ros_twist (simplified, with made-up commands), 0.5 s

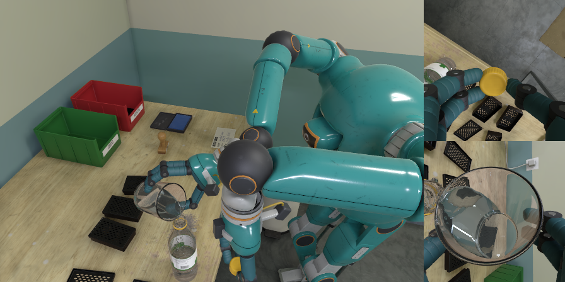R 617 228 242, 89 11 -44, 45 -12 89, 68, tips 0 -46 145, 12 40 146, -12 38 146. L 486 414 253, 0 0 -100, -15 99 0, 22, tips 0 20 145, 12 -20 146, -12 -17 146. Camera 567 709 778, -10 -77 -63, -99 14 -1

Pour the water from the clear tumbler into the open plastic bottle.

right_twist: {linear: {x: 0.001, y: 0.000, z: 0.001}, angular: {x: -0.02, y: 0.00, z: 0.00}}
right_gripper: {position: 0.053}
right_thumb: {thumb_x: 0.000, thumb_y: 0.000, thumb_z: 0.000}
right_index: {index_x: 0.000, index_y: 0.000, index_z: 0.000}
right_middle: {middle_x: 0.000, middle_y: 0.000, middle_z: 0.000}
left_twist: {linear: {x: 0.000, y: 0.000, z: 0.000}, angular: {x: 0.00, y: 0.00, z: 0.00}}
left_gripper: {position: 0.008}
left_thumb: {thumb_x: 0.000, thumb_y: 0.000, thumb_z: 0.000}
left_index: {index_x: 0.000, index_y: 0.000, index_z: 0.000}
left_middle: {middle_x: 0.000, middle_y: 0.000, middle_z: 0.000}
